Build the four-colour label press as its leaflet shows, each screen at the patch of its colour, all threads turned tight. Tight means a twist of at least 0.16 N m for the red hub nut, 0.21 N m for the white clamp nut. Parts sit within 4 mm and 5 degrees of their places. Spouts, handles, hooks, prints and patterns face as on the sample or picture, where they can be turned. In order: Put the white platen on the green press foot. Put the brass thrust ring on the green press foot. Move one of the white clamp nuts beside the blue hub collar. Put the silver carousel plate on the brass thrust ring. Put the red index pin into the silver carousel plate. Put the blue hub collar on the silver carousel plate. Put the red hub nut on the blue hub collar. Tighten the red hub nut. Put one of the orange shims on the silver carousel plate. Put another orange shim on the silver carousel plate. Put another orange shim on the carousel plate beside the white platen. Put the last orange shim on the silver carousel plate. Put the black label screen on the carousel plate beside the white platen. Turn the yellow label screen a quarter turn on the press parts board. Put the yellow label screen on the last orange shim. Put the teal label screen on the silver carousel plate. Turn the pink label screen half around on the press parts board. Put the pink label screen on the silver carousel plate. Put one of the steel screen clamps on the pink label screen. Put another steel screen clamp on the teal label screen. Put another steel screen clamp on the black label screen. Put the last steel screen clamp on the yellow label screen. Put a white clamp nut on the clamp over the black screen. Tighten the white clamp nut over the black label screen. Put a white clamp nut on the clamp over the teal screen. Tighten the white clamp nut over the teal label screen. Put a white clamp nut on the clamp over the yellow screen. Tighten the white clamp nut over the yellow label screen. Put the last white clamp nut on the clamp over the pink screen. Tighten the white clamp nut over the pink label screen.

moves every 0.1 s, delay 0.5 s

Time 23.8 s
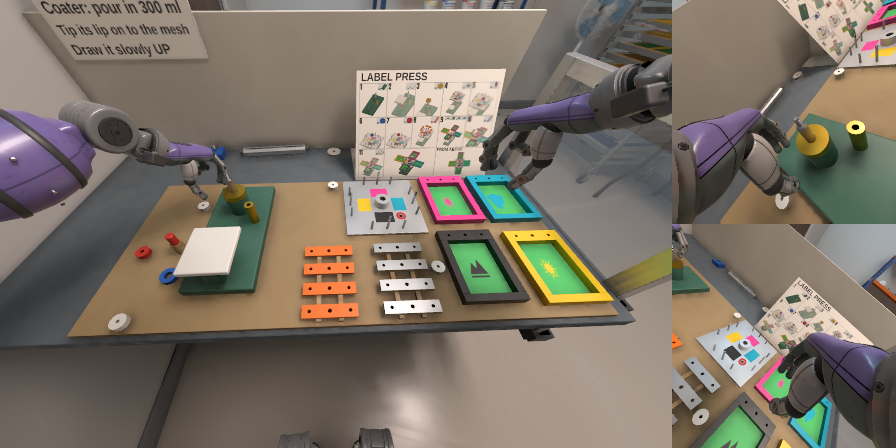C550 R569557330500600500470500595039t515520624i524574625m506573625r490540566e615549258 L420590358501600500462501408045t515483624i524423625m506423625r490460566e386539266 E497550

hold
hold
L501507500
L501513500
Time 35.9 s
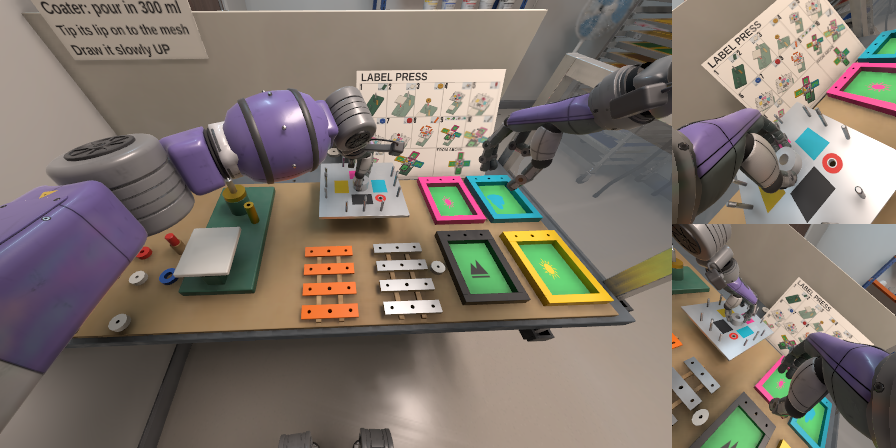C550 R569557330500600500470500595039t515520624i524574625m506573625r490540566e615549257 L511586361500600500473500404031t515475624i524429625m506429625r490458556e438539299 E497550

L449480496e463490479
L447481496e465492477
L447483495e468495476
L448485495t504473491i497516496m500514495r500499500e470496475
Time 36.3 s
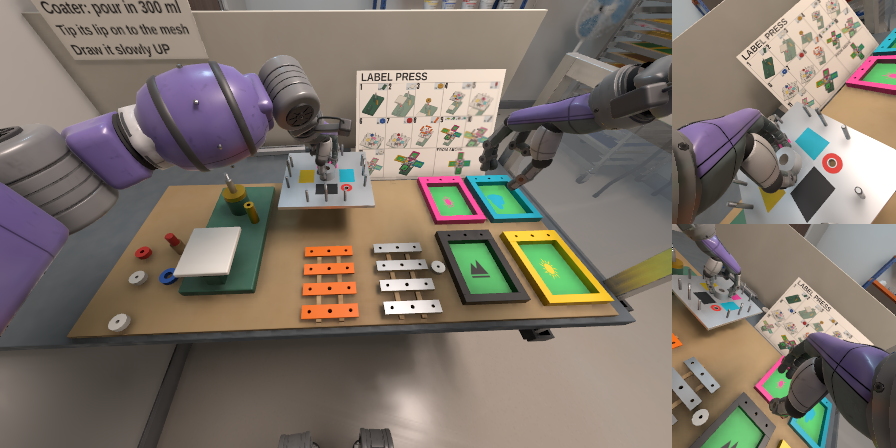C550 R569557330500600500470500595039t515520624i524574625m506573625r490540566e615549257 L490577360500600500473500404031t515475624i524429625m506429625r490458556e420535294 E497550

L446487495e473495476
L449490496e475495475
L453494496e480497478
L463500497e485500482
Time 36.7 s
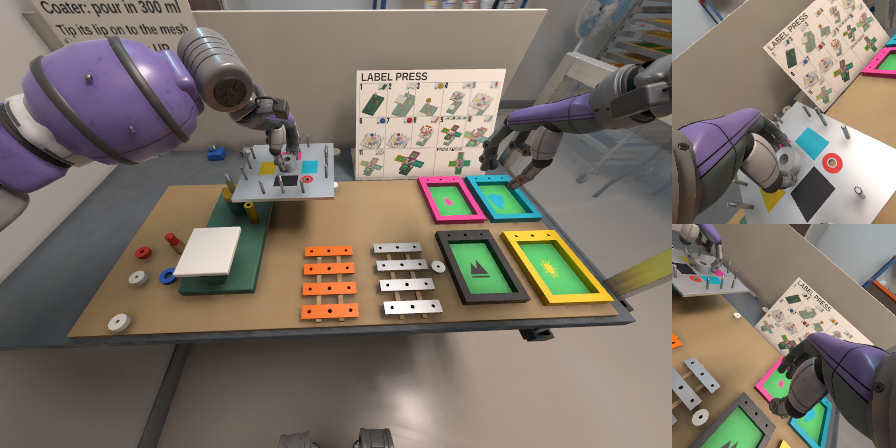C550 R569557330500600500470500595039t515520624i524574625m506573625r490540566e615549257 L468570358500600500473500404031t515475624i524429625m506429625r490458556e404532286 E497550

L477506498e491503488
L491507499e497503496
Le499499499
hold
